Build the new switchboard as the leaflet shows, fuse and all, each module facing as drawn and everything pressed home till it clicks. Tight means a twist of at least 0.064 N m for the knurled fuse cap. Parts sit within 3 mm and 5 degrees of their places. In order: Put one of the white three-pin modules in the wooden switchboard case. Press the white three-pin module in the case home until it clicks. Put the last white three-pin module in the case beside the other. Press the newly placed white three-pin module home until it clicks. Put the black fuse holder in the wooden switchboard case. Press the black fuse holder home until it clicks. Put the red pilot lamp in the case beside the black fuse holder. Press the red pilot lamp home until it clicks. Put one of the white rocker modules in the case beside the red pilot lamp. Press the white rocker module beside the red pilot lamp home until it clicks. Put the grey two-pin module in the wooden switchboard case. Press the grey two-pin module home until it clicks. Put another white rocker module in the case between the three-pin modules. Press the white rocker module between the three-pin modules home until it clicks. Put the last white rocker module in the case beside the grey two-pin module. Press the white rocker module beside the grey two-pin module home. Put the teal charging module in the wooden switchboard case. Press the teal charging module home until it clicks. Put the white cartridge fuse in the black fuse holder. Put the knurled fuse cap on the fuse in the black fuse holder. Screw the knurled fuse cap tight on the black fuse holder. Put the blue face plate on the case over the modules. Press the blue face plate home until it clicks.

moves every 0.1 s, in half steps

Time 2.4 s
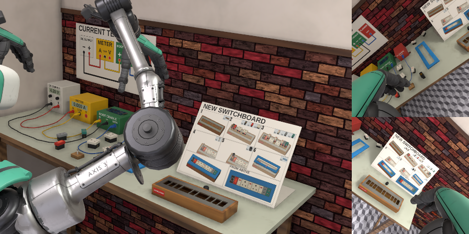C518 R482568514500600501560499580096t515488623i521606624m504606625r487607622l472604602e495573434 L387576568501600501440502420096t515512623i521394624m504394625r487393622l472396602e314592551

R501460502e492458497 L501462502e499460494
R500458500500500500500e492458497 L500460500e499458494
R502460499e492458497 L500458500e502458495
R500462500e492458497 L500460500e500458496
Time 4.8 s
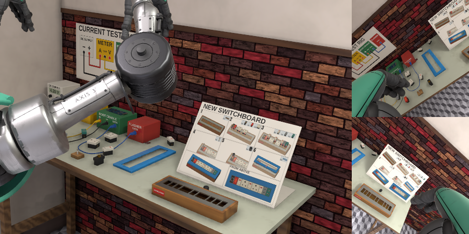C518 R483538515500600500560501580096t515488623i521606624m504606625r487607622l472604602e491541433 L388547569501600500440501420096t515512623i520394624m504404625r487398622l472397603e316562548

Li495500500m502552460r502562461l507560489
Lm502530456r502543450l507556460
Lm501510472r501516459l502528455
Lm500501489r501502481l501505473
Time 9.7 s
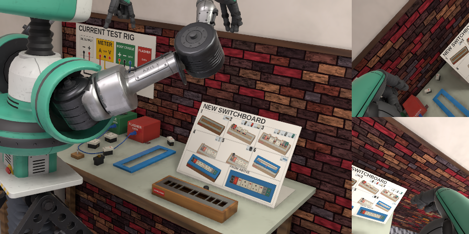C518 R531538570499600500580501560096t515488623i521606624m504606625r487607622l472604602e516541489 L455550650500600500421500439064t515509624i515403626m506456574r490460566l478461560e379563648

L488568542500496500500t500489501i500513500
L489582549500496500500t500489500i500503500
L489586555500494500500t500497500i500505500
L490586556500494500500t500484501i501519499m500500498r500500498l501500498
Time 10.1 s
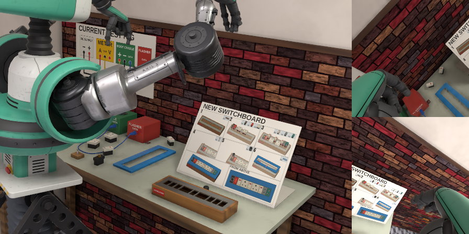C518 R531538570499600500580501560096t515488623i521606624m504606625r487607622l472604602e516541488 L452567661500600500423500436047t515498625i515414625m506456574r490460566l478461560e366569647

L491586553500494500500t500497500i500501500m500501500r500499500l501500500
L489586552t500489499i500505500m500500499r500500499l500500499
L489586552502496499500t500504499i500490500m500500501r500500501l500500501
L489586555502494499500
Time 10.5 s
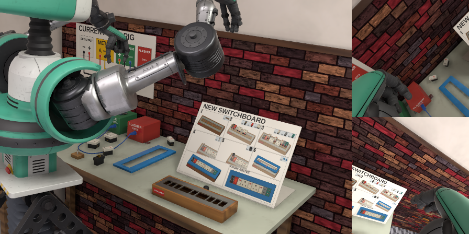C518 R531538570499600500580501560096t515488623i521606624m504606625r487607622l472604602e516541488 L450586673500600500425500434039t515490624i515417625m506456574r490460565l479461559e355573644

L489588555500494500500t500505500i500494500
L491586553500494500500
L491586553502494499500
L490586556502494499500
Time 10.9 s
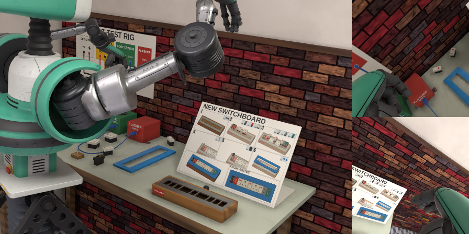C518 R531538570499600500580501560096t515488623i521606624m504606625r487607622l472604602e516541488 L447603683500600500427500431044t515493624i515413625m506456574r490460566l479461560e350574641

L490586556502494499500
L489586555502494499500
L491586553500494500500
L491586553500494500500
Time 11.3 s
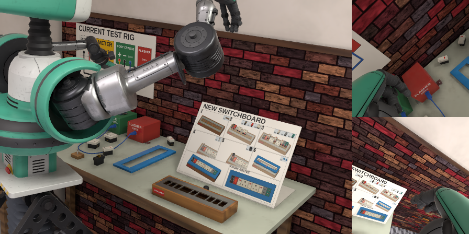C518 R531538570500600500580501560096t515488623i521606624m504606625r487607622l472604602e516541488 L445622695500600500430500428044t515494624i515413625m506456574r490460566l479461560e350576641

L492588555
L490588556502496499500
L490586556502494499500
L490586553502494499500
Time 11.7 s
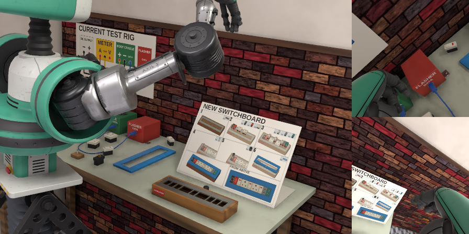C518 R531538570500600500580501560096t515488623i521606624m504606625r487607622l472604602e516541488 L442644708500600500433500426044t515494624i515413625m506456574r490460566l479461560e354581643

L492586555502494499500
L493586553502494499500
L494586545502494499500
L493580535e536528505
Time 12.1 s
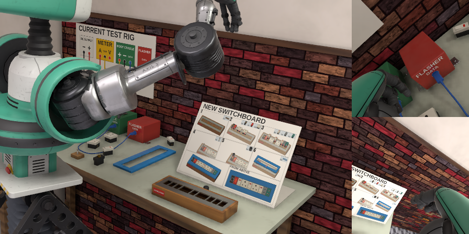C518 R531538570500600500580501560096t515488623i521606624m504606625r487607622l472604602e516541488 L440663718500600500436500423044t515494624i515413625m506456574r490460566l479461560e362589645

L497560521
L502538509
L502520499500498500500
L502506499
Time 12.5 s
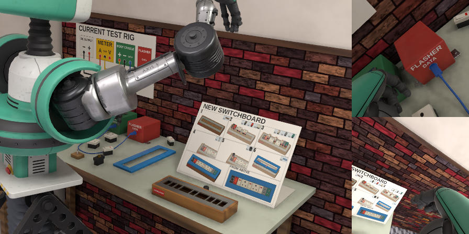C518 R531538570499600500580501560096t515488623i521606624m504606625r487607622l472604602e516541489 L439670720500600500437500423044t515494624i515413625m506456574r490460566l479461560e367592646

L500500500
hold
L500502500t500497500i500503500
L497520503501502502500t500494500i500505500
L495538504
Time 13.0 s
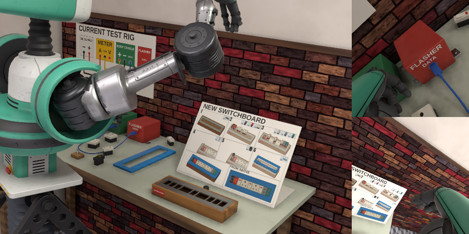C518 R531538570500600500580501560096t515488623i521606624m504606625r487607622l472604602e516541489 L439672720500600500436500423040t515491624i515416625m506456574r490460566l479461560e368593646

L497546503t500496500i500505500
L498542501t500497500i500505500
L498532501t500497500i500505500
L498520501t500497500i500505500
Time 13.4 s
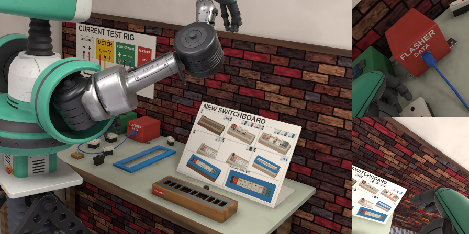C518 R531538570499600500580501560096t515488623i521606624m504606625r487607622l472604602e516541489 L439681721500600500436500423032t515486624i515422625m506456574r490460566l479461560e371597645

Lt500496500i500505500
Lt500496500i500505500
Lt500496500i500505500
L500500500t500499500i500501500
Lt500493499i500507499m500500499r500500499l500500499
Lt501485498i501514497m500500497r500500497l500500497
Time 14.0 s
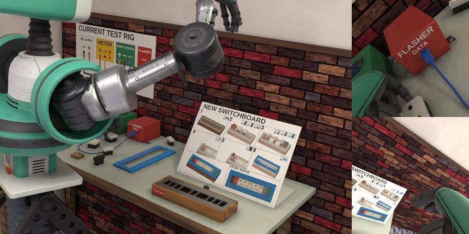C518 R531538570499600500580501560096t515488623i521606624m504606625r487607622l472604602e516541489 L439682721500600500436500423027t515483625i515426626m506456574r490460566l479461560e372598645

Lt501481496i502519495
Lm500500497r500500497l501500497
L500494500t501480496i502520495m500500497r500500497l501499498
L499470498m500500497l501499498
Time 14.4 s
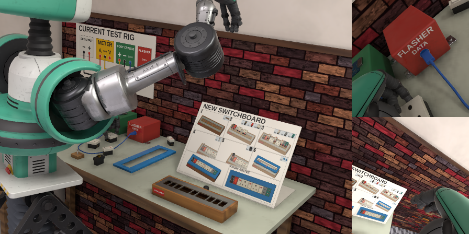C518 R531538570499600500580501560096t515488623i521606624m504606625r487607622l472604602e516541489 L439682721500600500436500423024t515481624i515428625m506456570r490460562l479460556e372598645

L499440498m500500497r500500497l500500498
L502414496
L506402489m500500497r500499497l500500498
L520414465
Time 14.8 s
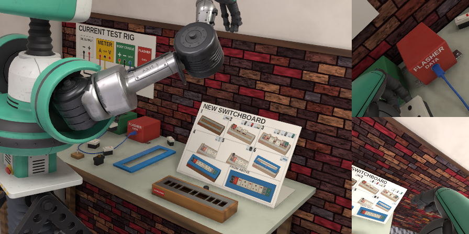C518 R531538570499600500580501560096t515488623i521606624m504606625r487607622l472604602e516541489 L439665720500600501436500423024t515482624i514428625m506456567r490460559l479460553e365591645

L534438439m500500497l500499498
L547466420r500499498
L553488412
L555500408m500499499r499499499l500499499
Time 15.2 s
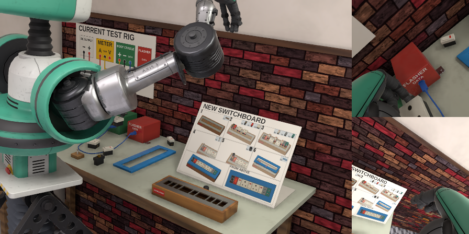C518 R531538570499600500580501560096t515488623i521606624m504606625r487607622l472604602e516541489 L449657705500600501436501423024t515482624i514428625m506456564r490458556l478459552e360587645

L555502408497498500500e510500502
L555500408
L555498408
L552502407500500500500
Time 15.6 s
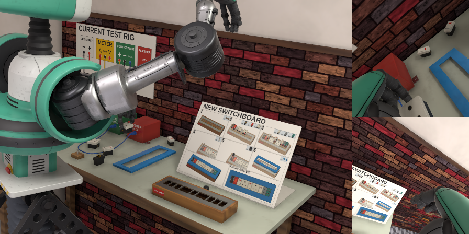C518 R531538570499600500580501560096t515488623i521606624m504606625r487607622l472604602e516541488 L461657685500600500437500422025t515482624i514428625m506455563r490458556l478458551e364588645

L553500409
L553500409500498500500
L555500408
L555500408e555522503
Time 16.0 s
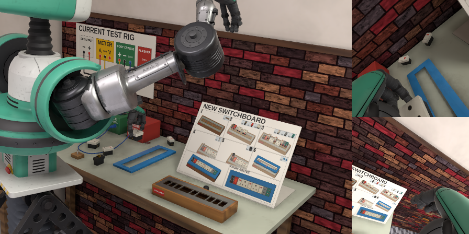C518 R531538570499600500580501560096t515488623i521606624m504606625r487607622l472604602e516541488 L473657665501600500438501422025t515482624i514428625m506455563r490458556l478458551e372594646

L553500409
L553500409
L553500409498498501500t500480495r500499500
L553500409
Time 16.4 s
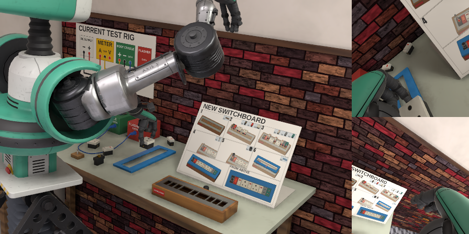C518 R531538570499600500580501560096t515488623i521606624m504606625r487607622l472604602e516541489 L484657648501600500438501422025t515482624i514428625m506455563r490458556l478458551e385600646

L553500409e578524483
L553500409e580520479
L555498408500498500500e581522472
L555498408e582522463
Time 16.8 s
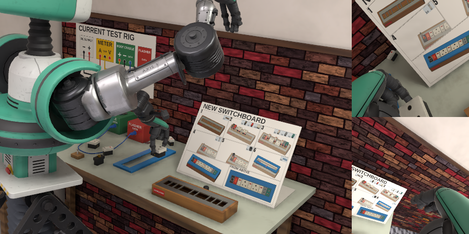C518 R531538570500600500580501560096t515488623i521606624m504606625r487607622l472604602e516541489 L497657626500600500439500421024t514481624i514428625m506455563r490457556l478458551e402605641

L553500409e580520458
L553500409e579516453
L553500409e579512448
L553500409500498500500e577510442
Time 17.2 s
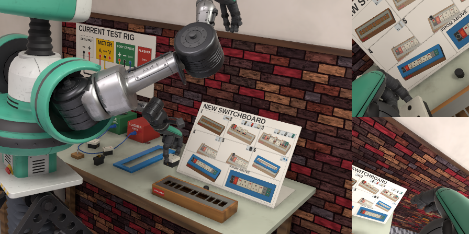C518 R531538570500600500580501560096t515488623i521606624m504606625r487607622l472604602e516541489 L508657609500600500439500420024t514481624i514428625m506455563r490457556l478458551e420608632

L552502410e571508436
L545516421e557510437
L537532439e541512446
L521540466e521514466
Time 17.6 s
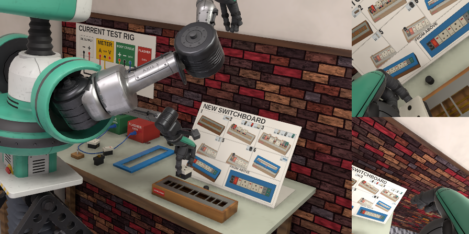C518 R531538570499600500580501560096t515488623i521606624m504606625r487607622l472604602e516541489 L520660590500600500440500420024t514481624i514428625m506455563r490457556l478458551e433610619

L505536488e504512486
L498520501
hold
L498500501
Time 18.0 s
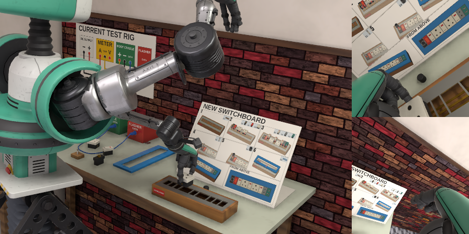C518 R531538570499600500580501560096t515488623i521606624m504606625r487607622l472604602e516541489 L521665589500600500440500420024t514481624i514428625m506455563r490457556l478458551e433612617

hold
hold
L503500503500498497500
L504502507
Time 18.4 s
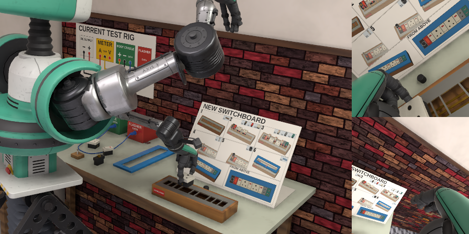C518 R531538570499600500580501560096t515488623i521606624m504606625r487607622l472604602e516541489 L521666589501600500441501419024t514481624i514428625m506455563r490457556l478458551e433612617

L502504509500498497500
L502504506500498497500
L503506503500498497500
L501508502
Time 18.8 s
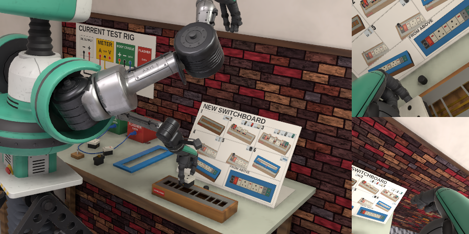C518 R531538570499600500580501560096t515488623i521606624m504606625r487607622l472604602e516541489 L522667591503600500442502419024t514481624i514428625m506455563r490457556l478458551e433613617

L500508500
L500510500
L498510501
L498510501
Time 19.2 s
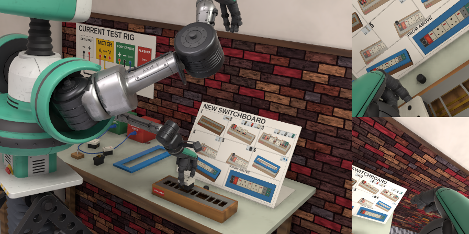C518 R531538570499600500580501560096t515488623i521606624m504606625r487607622l472604602e516541489 L521669591503600501442502419024t514481624i514428625m506455563r490457556l478458551e433613617

L499510498
L500510497
L500508500
L500508500
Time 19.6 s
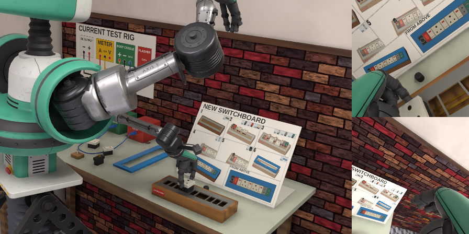C518 R531538570499600500580501560096t515488623i521606624m504606625r487607622l472604602e516541489 L522671591503600500442502419024t514481624i514428625m506455563r490457556l478458551e432614616

L498510501
L500510500
L500512500
L502510499
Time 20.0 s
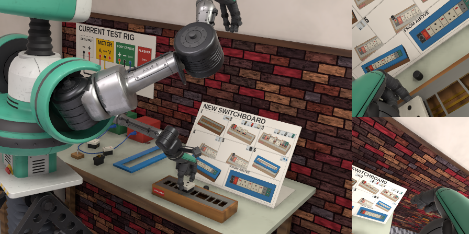C518 R531538570499600500580501560096t515488623i521606624m504606625r487607622l472604602e516541489 L521674591503600500442502419024t513481624i514428625m506455563r490457556l478458551e432615615

L500510500
L500508500
L500506500
hold
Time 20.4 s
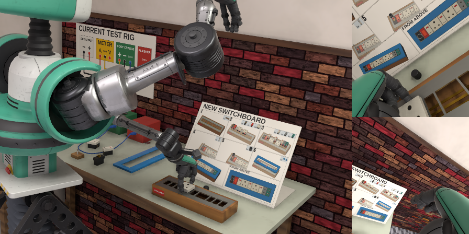C518 R531538570499600500580501560096t515488623i521606624m504606625r487607622l472604602e516541489 L522675591503600500442502419024t513481624i514428625m506455563r490457556l478458551e432616615

Lt503481496
hold
Lt502485498i503515497
Lt500495499i501505499
Lt500501500i500499500
L499498498i499499500
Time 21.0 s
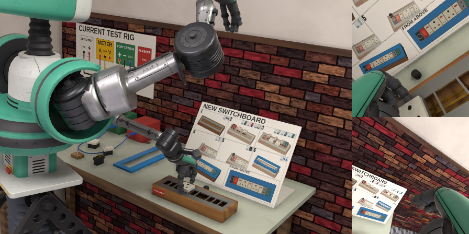C518 R531538570499600500580501560096t515488623i521606624m504606625r487607622l472604602e516541489 L522675591503600500442502419026t513482624i514427625m506455563r490457556l478458551e432616615

L499494498t500502500i500499500
L500486500t500502500i500498500
L500480500t500506500i500494500m500500502r500501501l500501501
L498480501t501504500m500501505r500501504l500500503
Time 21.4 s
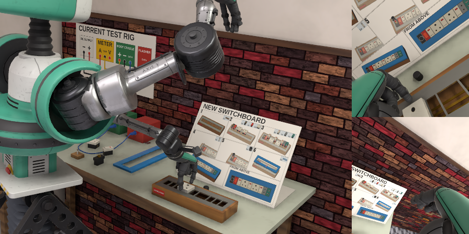C518 R531538570499600500580501560096t515488623i521606624m504606625r487607622l472604602e516541489 L522672590503600500442502419033t513487624i514422625m506455564r490458557l478459552e432615615

L500482500t501501500i500496500m500500506l500501504
Lt501499500i501499500m500500506r500501507l501503504
L500496500m500500506r500501505l501502505
Lr500501505
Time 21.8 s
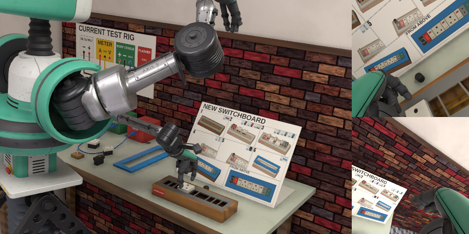C518 R531538570499600500580501560096t515488623i521606624m504606625r487607622l472604602e516541489 L522671590503600500442502419034t514487624i515420625m506456571r490459563l478461557e432615616

Lr500500502
Lt501497500i500503500m500500501r500500502l500500502
Lt501492500i500509500r500500501
L498500501500500503500t501488500i500512500
L498502501500502503500t500489500i500507500l501500500
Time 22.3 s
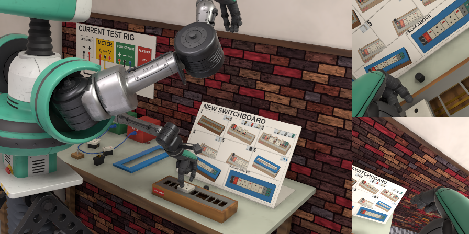C518 R531538570499600500580501560096t515488623i521606624m504606625r487607622l472604602e516541489 L521671591503600500442502419026t515482624i515426626m506456574r490460566l478461560e432614616

L500502500500502503500t500496500i501505499r500500499l501500499
L500502500500502503500t500502500i500503500r500500499l501500500
L500502500500500503500t500498500r500501500
L499504498t500495499i500505499m500500499r500500499l500500499
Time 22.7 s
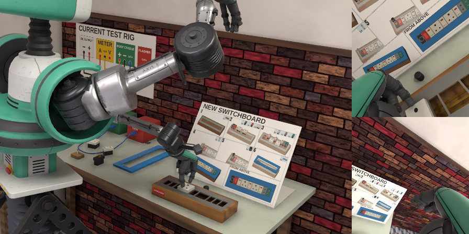C518 R531538570499600500580501560096t515488623i521606624m504606625r487607622l472604602e516541489 L521671591500600500441500419016t515476624i515433625m506456574r490460566l479461560e433614616

L499508498t500499500i500501500m500500501r500500501l500499500
L500510500t500499500i500503500m500500501r500499500l500499500
L500510500t501493498i501508498m500500498r500500498l500500499
L497514500t500499500i500501500m499500500r500501500l500501500e501498502
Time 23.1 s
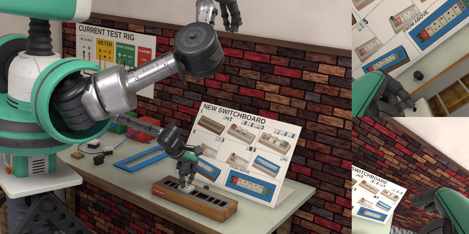C518 R531538570500600500580501560096t515488623i521606624m504606625r487607622l472604602e516541489 L522672591500600501441501419010t515472624i515436625m506456574r490459565l479460559e433615615

L496518498t500496499i500504499m500500499r500500499l500500499
L496520498t500494499i501507498m500500497r500500497l501500497
L496526498t500495499i501506498
L497528497t500497500i501505499m500500497r500500497l501499498
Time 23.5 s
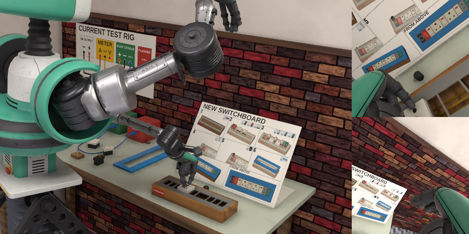C518 R531538570500600500580500560096t515488623i521606624m504606625r487607622l472604602e516541489 L522673591502600501441502419004t515467622i516438624m506456571r490460563l479461556e433614615

L501500502500500500500t500500501i500502500m500500497r500500497l500500498
Lt500501501m500500497l500500498
Lt500501500m500500497r500499498l500500498
Lm500500497
